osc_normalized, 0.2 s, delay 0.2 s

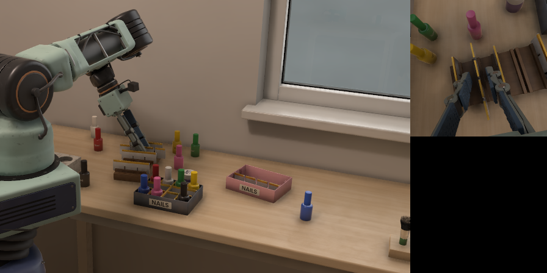R 544 337 58, 32 -40 -86, -77 -64 1, 30. Camera -329 -894 637, 64 69 -34, 75 -66 4

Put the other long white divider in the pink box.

[0.001, 0.001, 0.004, -0.002, 0.000, 0.012, 1.00]
